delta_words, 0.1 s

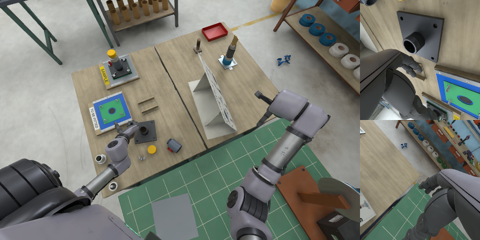R 367 607 251, -4 99 -13, 80 11 59, 96, tips 15 -12 123, 26 105 124, 5 106 125, -16 106 122, -40 102 103. L -297 806 291, -52 34 78, -75 -62 -23, 81, tips 14 2 124, 25 -94 125, 5 -95 126, -11 -40 66, -27 -38 59. Base. Camera 924, 0 93 36, 100 0 0

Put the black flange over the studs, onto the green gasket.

R right 0t500500500i500500500r500500500 L right 18 down 2 near 3 tipaway 3 ccw 2 tipright 7 close 1t500500500i500500500m500500500r500500500l500500500 B500500500
